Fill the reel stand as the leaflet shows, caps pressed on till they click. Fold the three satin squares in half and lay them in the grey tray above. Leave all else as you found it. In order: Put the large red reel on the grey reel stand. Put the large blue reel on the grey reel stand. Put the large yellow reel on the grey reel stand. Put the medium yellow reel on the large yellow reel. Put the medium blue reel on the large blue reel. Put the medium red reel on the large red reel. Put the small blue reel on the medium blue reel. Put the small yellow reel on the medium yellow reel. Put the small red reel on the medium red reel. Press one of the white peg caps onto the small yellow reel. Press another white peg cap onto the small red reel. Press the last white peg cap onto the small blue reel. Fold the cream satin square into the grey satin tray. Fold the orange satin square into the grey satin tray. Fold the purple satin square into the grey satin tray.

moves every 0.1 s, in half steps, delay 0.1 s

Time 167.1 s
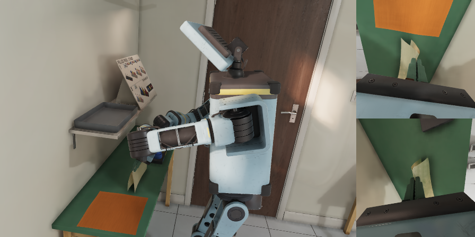C519 R467677583459591506589542483002e545633633 L459677536460591511410459514002e476603458

R511438490504498514500 L513436490498498512500
R506436489503500510500 L510436488498498510500
R504436487501500508500 L508436487499498508500
R504436485501498506500 L506438487499498506500
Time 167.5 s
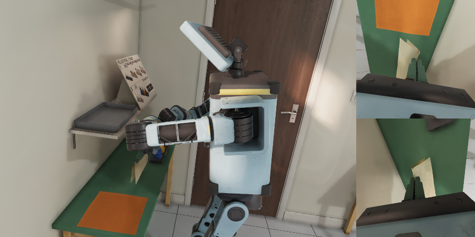C519 R469663581451587508585550485002e545631635 L462663534451587510414450513002e474596456

R506436485503498506500 L506436487499498506500
R504436485503498506500 L506436487499498506500
R504436487503498506500 L506436487499498506500e495458493
R502436488501498506500 L504436487499498506500
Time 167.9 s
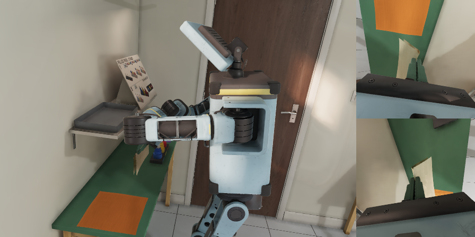C519 R471648578446584508583554488002e539628634 L463647531446584509417446512002e473586453

R500436488501500504500 L502436488499500504500
R500436488 L501436490498500502500
R499434490500500502500e453462497 L499434490
R497436490e453442509 L497436490
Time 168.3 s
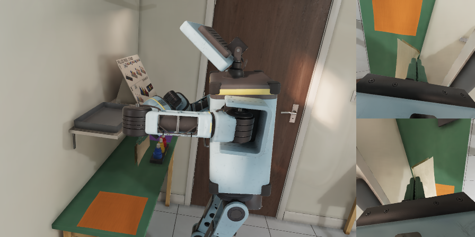C519 R471635575445583508582556488002e533626632 L464634529444583508418444512002e472580451

R497436492e453432511 L497436492
R497436490e455428509 L497434492500500502500
R497436490e459426508 L497436490
R497434490e464424505 L497434490
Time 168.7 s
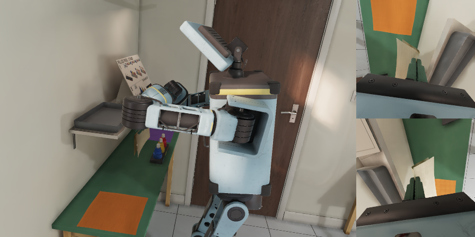C519 R470621573444582508582557488002e522612634 L463620527444582508419443512002e472572449

R499436490502500502500e468422505 L497434490
R499434490e474420504 L497434490
R497436492e478420503 L497438490
R495434491e484418502 L495434493500500502500
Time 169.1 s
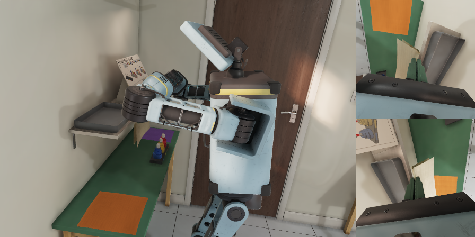C519 R469605571443582509581558488002e514591635 L462604524444582508419443512002e474562445

R493438493e490422501 L493438493
R491436493e496420501 L491436493
R483442496e500424502 L483440496
R475444498e504428499 L476444500
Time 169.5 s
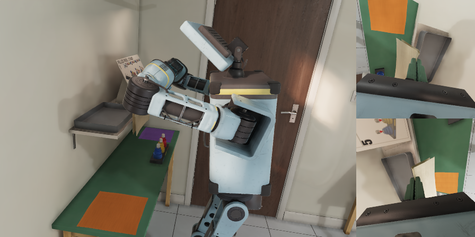C519 R468593570443582509581557488002e513578635 L461592523443582508419443512002e475557444

R468446501e508432499 L468448503
R462448504e510438497 L460448504500500502500
R456456506e503458493 L456456505
R455460507 L453460507
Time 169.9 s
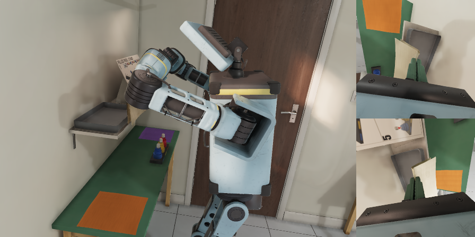C519 R460582570444582509581557488002e514563635 L454581523443582508419443512002e477552444

R451470507 L449470508
R446480506 L445480508
R440492507 L443494509500500500500
R439502509500500500500 L439504509
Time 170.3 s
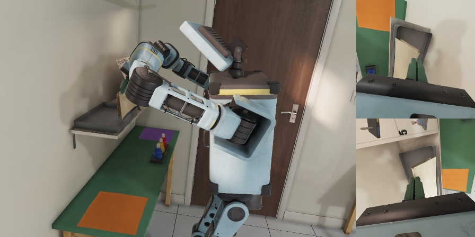C519 R449576572444582508581557488002e512559632 L442575525444582508419443512002e477550446

R437508509 L436510507e498506514
R437510509500500500500 L436510507500500500500
R441510509500500500500 L441510509
R445514508500500498500 L445514508
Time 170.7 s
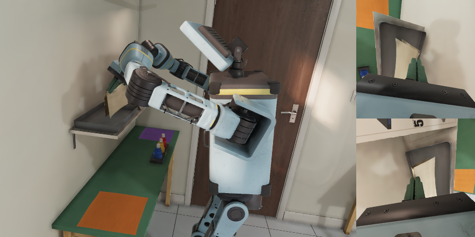C519 R436577574444583508582556488002e508560627 L429577527444583508418444512002e476551450

R449512508 L449510508500500500500
R455508507 L452508505
R458506504500500500500 L458508506
R464506503 L464508505502500500500
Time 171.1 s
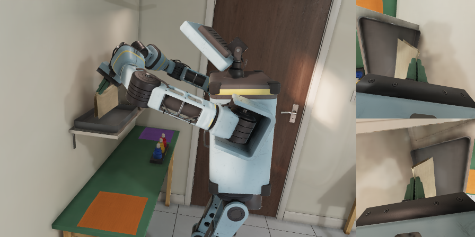C519 R424580575446584508583555488002e504562622 L417579529445583507418445512002e476555456

R470506504 L470506504
R474506504 L474506502500500500500
R478504503500500500500 L480504503
R484502502 L484502504
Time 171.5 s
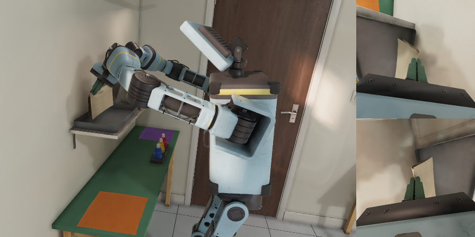C519 R418581576446584508583555488002e502563620 L412581529446584508417445512002e475556459

R492502501 L490500501500500500500
hold
hold
hold
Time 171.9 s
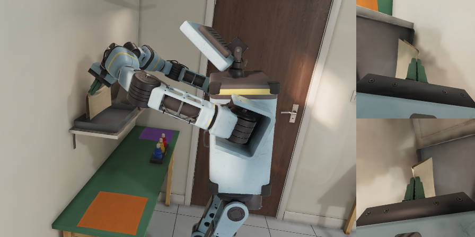C519 R417582576446584508583555488002e501563618 L410581530446584508417445512002e476556461

hold
hold
hold
hold
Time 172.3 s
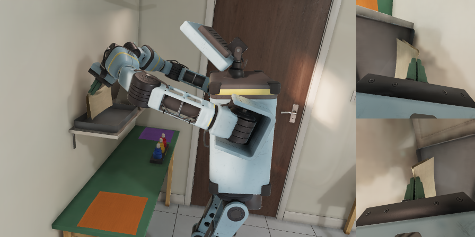C519 R417582576446584508583555488002e502563618 L410581530446584508417445512002e476556461

hold
hold
hold
hold
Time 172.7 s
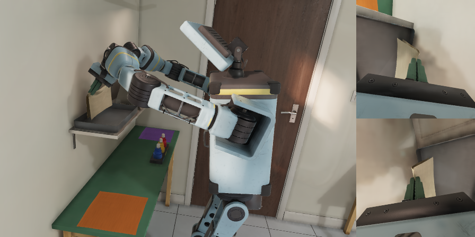C519 R417582576446584508583555488002e502563618 L410581530446584508417445512002e476556461

hold
R498502500 L498502500
R496504501 L496506501
R492510501 L494510501
R490512501 L492512501
R488516502e497500496 L488516502
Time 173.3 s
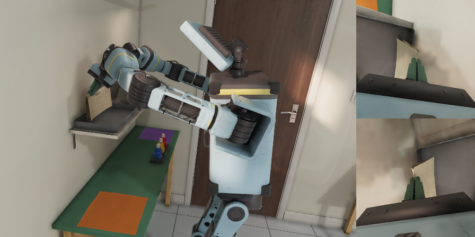C519 R416583577446584508583555488002e501563618 L409582530446584508417445512002e475557461

R488516502 L486518502
R486518502500500500500 L486520502
R486522502500500498500 L488522500
R494522501 L494522499500500498500
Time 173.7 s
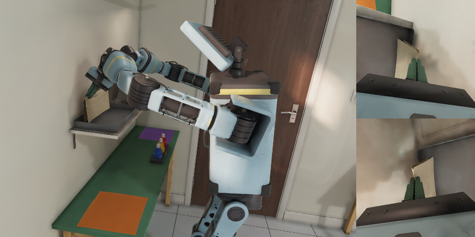C519 R413587577446584508583554488002e501564617 L406586530446584508417445512002e475559462

R504520499500500498500 L504520497
R514518500 L514518498500500498500
R522516499499500496500 L522516497499500496500e498500484
R526516496 L526516496
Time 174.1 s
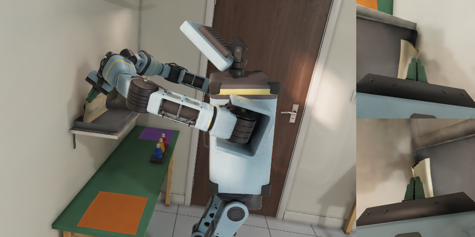C519 R414591577448585508584553488002e501566618 L407591530447585508416447512002e474561461

R526516496499500496500 L526516496499500496500
R524516496499500494500 L524518496499500494500
R524518498499500494500 L524518496499500494500
R524520496499500494500 L524518496499500494500
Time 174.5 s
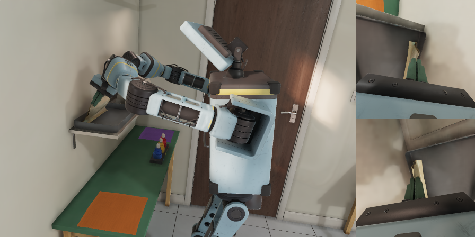C519 R420595576451587507586550487002e502568621 L413594529450586507414450513002e474562458

R524520496499500494500 L526518496499500492500
R524520496499500492500 L526520496499500492500
R524520496499500492500 L524520496499500492500
R524520498499500492500 L522520497499500492500
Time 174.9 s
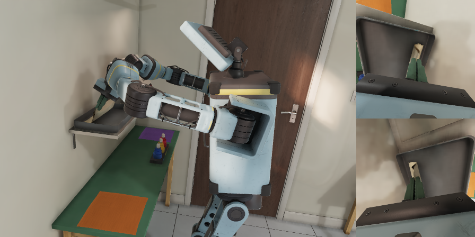C519 R425599575455589507588546487002e503570623 L418598528455589507412454513002e473563455

R524520498499500492500 L522520497499500492500
R522522497499500492500 L522522497499500492500
R522522497499500492500 L522522497499500492500
R522522497499500492500e505502505 L522524497499500492500
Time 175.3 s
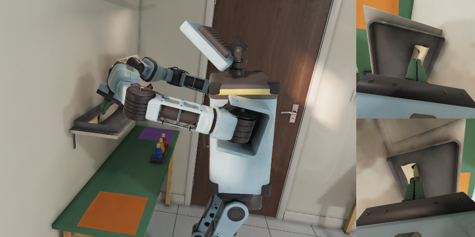C519 R431604575461592506591540487002e504573625 L424604527461592506409460513002e473566454

R522522497499500492500 L522522497499500492500
R520522497499500490500 L522522497499500492500
R520526497499500490500 L520524497499500490500
R518524497499500490500 L518524497499500490500
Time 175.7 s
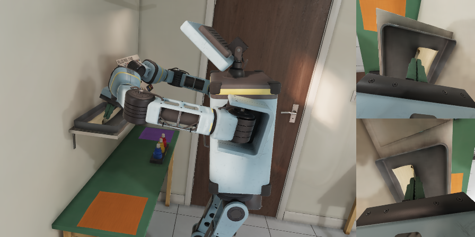C519 R435609574466594505593534486002e505573626 L428608527465594505407465514002e473568453

R516522500499500490500 L516522498499500490500
R514520498499500490500 L514520498499500490500
R514518498501500492500 L514518498499500492500
R512516498501500494500 L512516498499500494500e500500500
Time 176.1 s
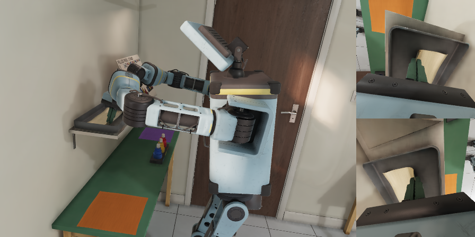C519 R438613574473596504595528486002e505576626 L431612526472596504405472514002e473571453

R510514499499500494500 L508514499499500494500
R506510499 L506508499499500494500
R504508499499500496500 L506508499
L502504500
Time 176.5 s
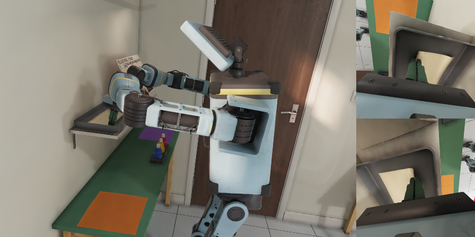C519 R440616573476597504596524486002e505577626 L433615526476597504404476514002e473571453

hold
hold
hold
R500500500500500500516 L500500500500500500516
hold
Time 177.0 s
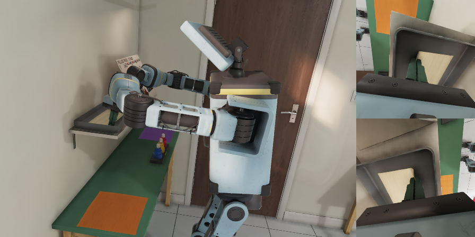C519 R440616573477597504596524486002e505577626 L433616526476597504404476514002e473572452

hold
hold
R502496500500500502500 L500498500
R504486499501500504500 L504486499501498504500
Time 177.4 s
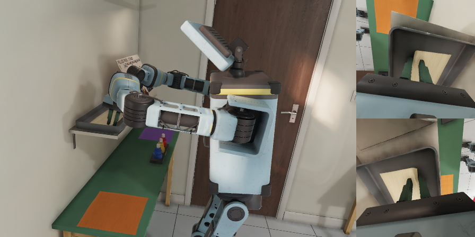C519 R440616573477597504596524486018e505577626 L433615526476597504404476514018e473571452

R508472499501500506500 L508472499501498506500
R510462499501500508500 L510462499501500508500
R510460499501500508500 L510460499501500508500
R508462501501500508500 L508460501501500508500
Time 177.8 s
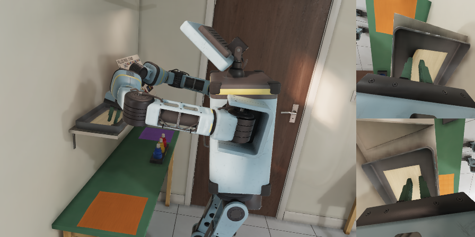C519 R441611573472596504595528486018e506575627 L435610526472596504405472513018e473569451

R508464499501500508500 L508462501501500508500
R506468499501500508500 L506468499501500506500
R504478499 L504476497501500504500
R502490500
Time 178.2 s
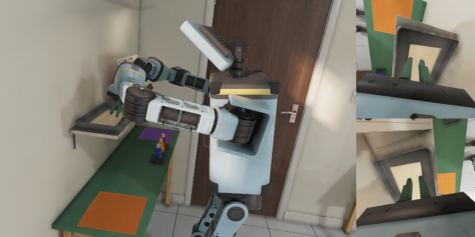C519 R443603573467594505593534486018e507572628 L436602526467594505407467513018e473565450

hold
hold
hold
R508498497500500502500 L508498499500500502500
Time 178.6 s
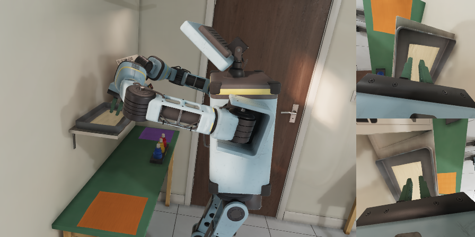C519 R443602573466594505593534486018e507571628 L436601526466594505407466513018e473564450

R516498496501500504503 L518498495501500504503
R525496492501500506500 L525496492501500506500
R531496491499500506500e510494515 L531496489501500506500
R539496488499500508500e513492516 L539496488501500508500e503490477
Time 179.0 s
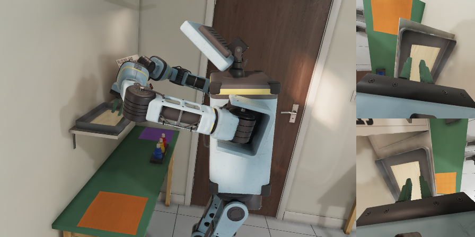C519 R446601572464593506592537487021e508571630 L440600525464593505408463513021e474564448

R544496485501500508500 L546496485499500508500
R552490482501500510500 L554490482499502510500
R558494481502500512504 L560494479501500510504
R559498477502498512500 L559498477502500512500
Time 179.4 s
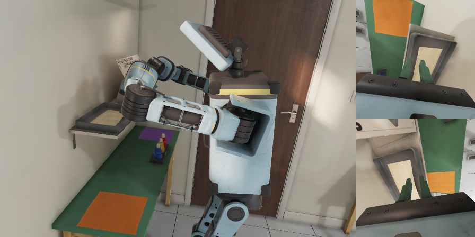C519 R456600569458590506589543487021e511570633 L449599521457590506411457513021e474562442

R555506474501500510506 L555506474501500510505
R538526468501500508500 L538526468501500508500
R519546463501500504503 L517544463
R504558459500500502500 L504560459500500502500
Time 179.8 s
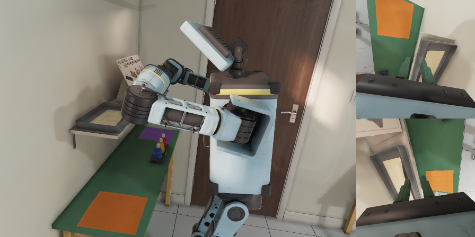C519 R468603562450586507585551488031e509572631 L461602515450586507415449512028e475564434

R498562458500500502503 L498566458498500502505
R498566458500500502500 L498566458498500502500
R498566458501500504500 L500564458500500502503e511532454
R498566458e477530465 L498566458500500502500e515532453
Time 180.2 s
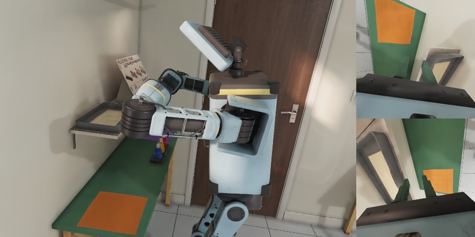C519 R468615554449586507585552487034e505577626 L461614507448585507416448512033e476571427

R498566458500498502505 L498566458500500502503e516536455
R496564460 L498566458500500502500e518536455
R498568460500500502500 L497568456500500502500
R496566460498500502500 L496566458
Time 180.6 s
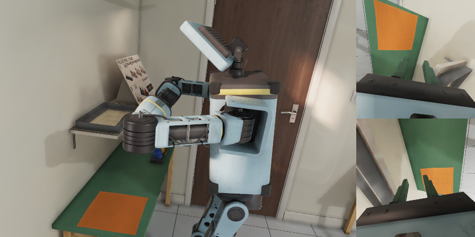C519 R467629545447585507584553488039e500585618 L460629498447585507416447512039e479578417

R494568462498500500503 L494568462
R493570465497500496500 L493570465500500498500
R491570465497498494500 L491572465499500496503
R491570467495498495500 L491572465499498494500
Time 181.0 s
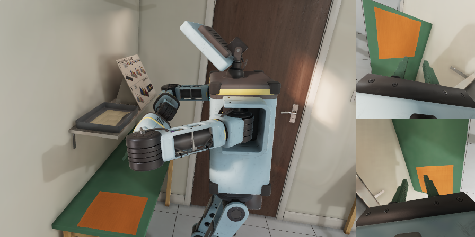C519 R466644537447585507584553487042e497594610 L459643489447584508416446512039e484586409

R491570467495498497500 L493572467499498494500e517524479
R491572467497498496500e500534470 L493572467499500494500e518520483
R489570467497498494503e500532470 L493570467499500494500
R489568467495498495500e504534471 L491570467499498494500
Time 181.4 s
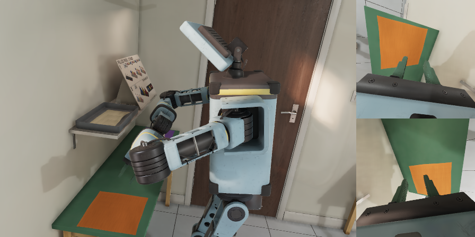C519 R463662529451587504586549487042e497604601 L457661481451587507414451512042e490593403

R491572469495498495500e506538471 L491572467499498494500
R486570472495498493500e506532471 L488568472499500492500
R482570474494498487500 L486570476500500488500
R479570479493498481500 L479568481501500482500
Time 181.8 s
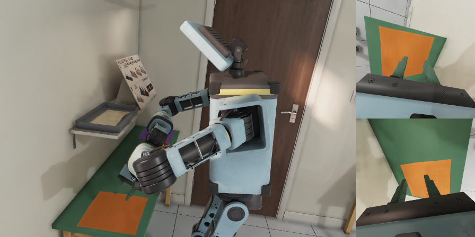C519 R460677522456590500589544487045e498611595 L454676474456590505411456512042e492598402

R475568483493498477500 L475568483500500476500
R472564488492498475500 L474566486500498474500
R472562488492496475500 L474564488500498474500
R476554491493496477500 L476554491498500476500
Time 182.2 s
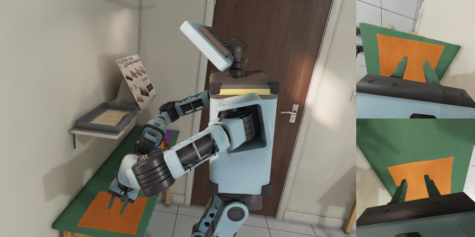C519 R456690519470595496595529486045e499616590 L450690471471596505405470511042e490601405

R479544493495498479500 L479544495499500478500
R482534499497498480500 L482534499499500480500
R486526500497498482500 L484526500499500482500
R486518502498498484500 L488520500498502484500
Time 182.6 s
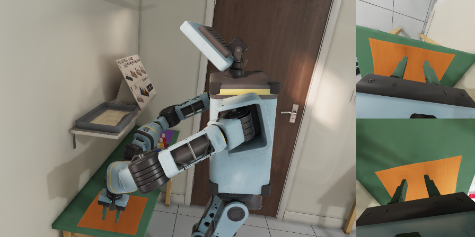C519 R450701518488599491599511488045e500620579 L445701470490599504401489511042e486605414

R490514501498498486500 L490514501498502486500
R494510501499500490500 L492510503499500490500
R496508501499500494500 L494508501499500494500e492500517
R496504501499500496500
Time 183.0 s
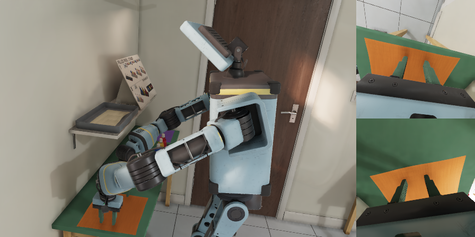C519 R449704518497599489599502488045e500620575 L443704470499600503401498512042e485607419

L498500500
hold
hold
R500502500 L500502500
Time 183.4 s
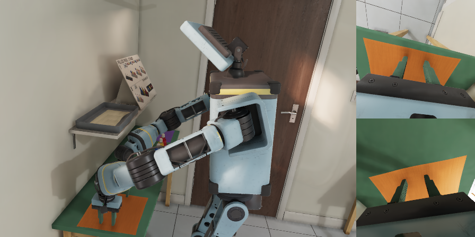C519 R448705518499599489599500488045e500620573 L442704470500600503401499512042e484607420

R500510500 L502510500
R502518500 L506516501
R502514500 L506516501
R500508502 L502510500
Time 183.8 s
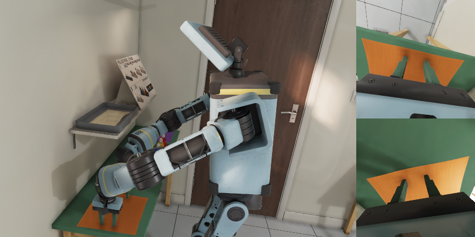C519 R448707518499599489599500488045e501621572 L443706471500600503401499512042e484608420

R500506500 L500506500
R500508500 L500508500
R500508498
R500508498500500500497
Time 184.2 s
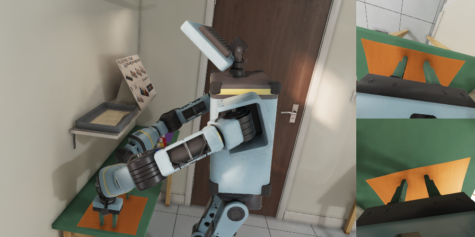C519 R448708518499599489599500488045e501622571 L443707471500600503401500512042e484608421

R500506498500500500496 L500506500
hold
hold
R500504500
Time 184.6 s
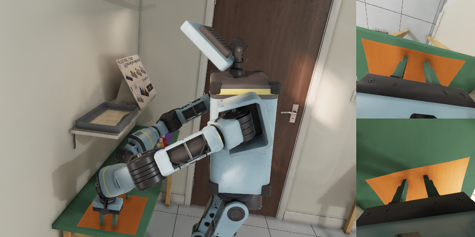C519 R449708518499599489599500488041e501622570 L443707471500600503401500512042e484608421

hold
R498504500500500502503
hold
hold
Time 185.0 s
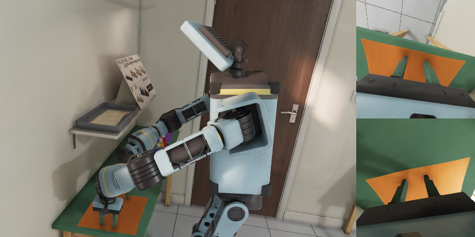C519 R448708518498599490599500488044e501622571 L443707471500600503401500512042e484608421

hold
hold
R500506500500500500495 L500504500500500500496
hold
R498504500
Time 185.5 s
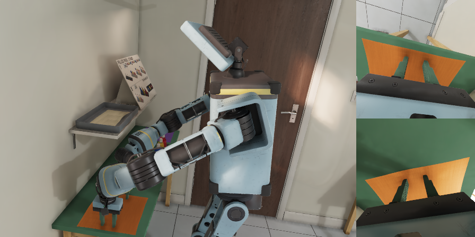C519 R449708518499599490599500488039e501622571 L443707471500600503401500512039e484608421

L498506500
R498504500500500500494 L498506500502500500494
R498506500
hold
hold
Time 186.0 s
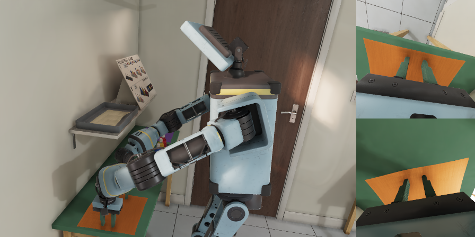C519 R449708518499599490599500488033e501622570 L443707471500600503401500512033e484608421

R498506500498500502494 L500506500500500500495
hold
R498506500500500500500 L500508500500500500497
hold
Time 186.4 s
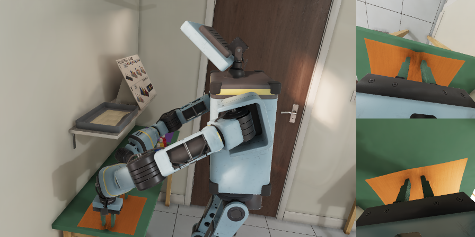C519 R449708518499599489599500488028e501622571 L443707471500600503401500512026e484608421

R498506500500500500494 L500506498500500500496
hold
hold
hold
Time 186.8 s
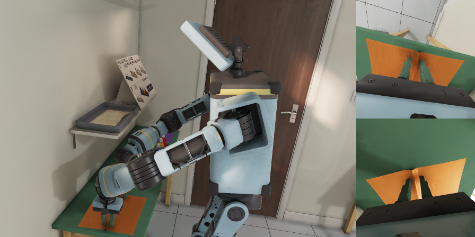C519 R449708518499599489599500488022e501622570 L443707471500600503401500512023e484608421

R498506500500500502494 L500506498500500500494
hold
hold
hold
R498506502500500500494 L500508500500500500494
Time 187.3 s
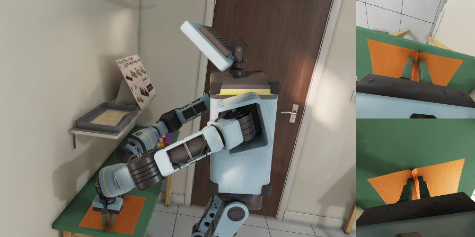C519 R449708518499599489599500488017e501622571 L443707471500600503401500512017e484608421

hold
hold
L500506498
R498506502500500500497 L500506498500500500496
